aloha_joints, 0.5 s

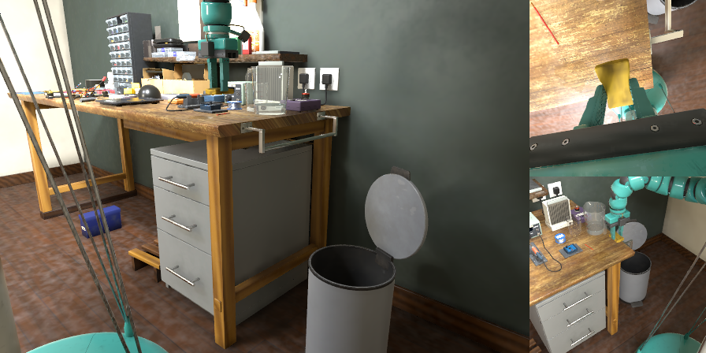R joints -55 5 30 23 60 -36 56, 516 59 843, 0 0 -100, 0 -100 0, 33. Torso joints 796. Camera -166 -738 892, 71 65 -28, 68 -74 0
[-0.962, 0.094, 0.520, 0.398, 1.043, -0.620, 0.982, 0.30, 0.796]

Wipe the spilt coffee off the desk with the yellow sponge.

[-0.760, 0.065, 0.534, 0.413, 1.074, -0.599, 0.879, 0.30, 0.796]
